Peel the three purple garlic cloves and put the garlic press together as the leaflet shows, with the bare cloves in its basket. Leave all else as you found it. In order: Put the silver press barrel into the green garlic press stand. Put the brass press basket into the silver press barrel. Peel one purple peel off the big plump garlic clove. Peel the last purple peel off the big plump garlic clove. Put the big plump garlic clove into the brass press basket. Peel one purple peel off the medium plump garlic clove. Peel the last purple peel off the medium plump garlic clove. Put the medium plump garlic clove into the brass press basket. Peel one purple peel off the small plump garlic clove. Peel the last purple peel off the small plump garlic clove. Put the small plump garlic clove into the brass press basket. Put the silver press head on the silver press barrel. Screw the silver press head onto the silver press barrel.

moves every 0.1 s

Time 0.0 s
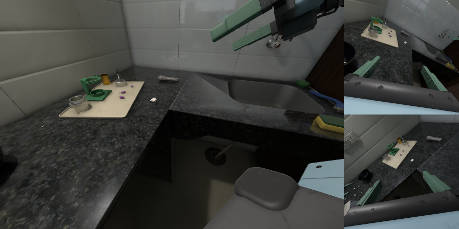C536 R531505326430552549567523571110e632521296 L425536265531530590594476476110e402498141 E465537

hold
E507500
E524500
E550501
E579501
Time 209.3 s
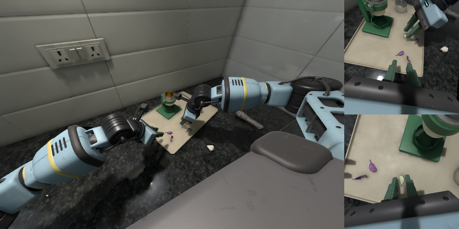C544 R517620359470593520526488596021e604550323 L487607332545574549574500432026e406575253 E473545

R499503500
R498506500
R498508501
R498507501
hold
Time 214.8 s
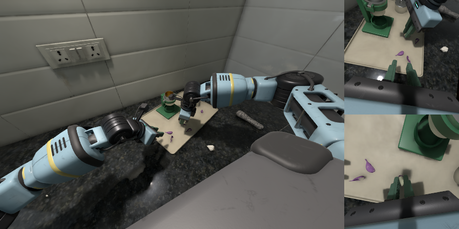C544 R516621359488598514526489596012e594549328 L487607331546574549574500432026e406575253 E473545

hold
R500500500
hold
R499498500
R499488501500502502500
R497476504501505503500
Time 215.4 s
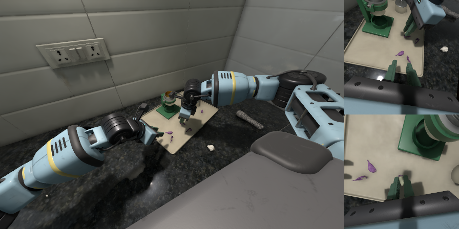C544 R516617359486598515528490595012e595548328 L487607331546574549574500432026e406575252 E473545

R495465508502509506500
R493459511503513508500
R492457513504515510500
R490459513504515510500e504487498
R489462517504515510500e499487500
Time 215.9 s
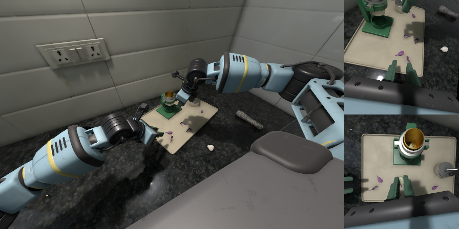C544 R512595366476594526552490585012e597542327 L487607332546574550574500432026e406575253 E473545

R487468520503514510500
R486478522503513509500
R486486522503511508500
R489494518502508506500
R492498514502506504500
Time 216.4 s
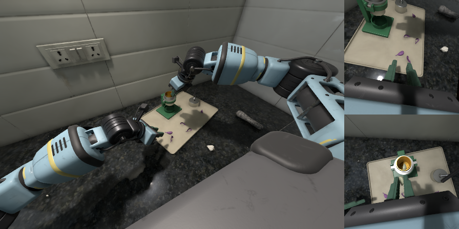C544 R505587377469588535569496572012e594540328 L487607332545574549574500432026e406575253 E473545

R490499516502506504500
R487499520502508505500
R486500522502508505500
R488500520502507505500
R493499512502505504500
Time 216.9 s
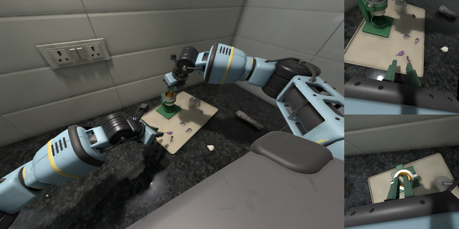C544 R499586387467584542579500562012e587542331 L487607332545574549574500432026e406575253 E473545

R498499504
hold
hold
R500505501500500500490
R500510501e500500500
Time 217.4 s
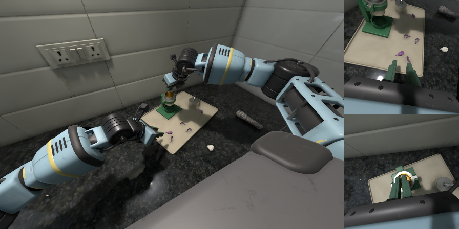C544 R498588387466584543579500561000e586542331 L487607332546574549574500432026e406575253 E473545

R500512501500500500495
R500508501
R501505501
hold
hold
R500499500500500500532
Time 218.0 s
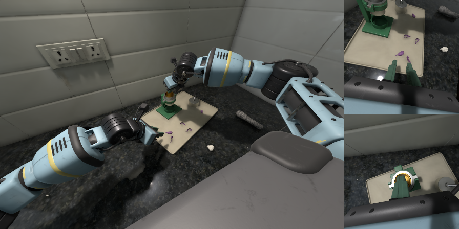C544 R499591388466584543579500561000e586543331 L487607332546574549574500432026e406575253 E473545

R500494500
R500490500
R500492500
hold
hold
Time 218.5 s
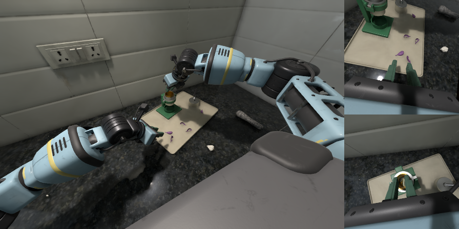C544 R499588388467584543579500561025e586542331 L487607332546574549574500432026e406575253 E473545

hold
hold
hold
R511497493500501500500
R524495486501502500500
R538496486502507501500
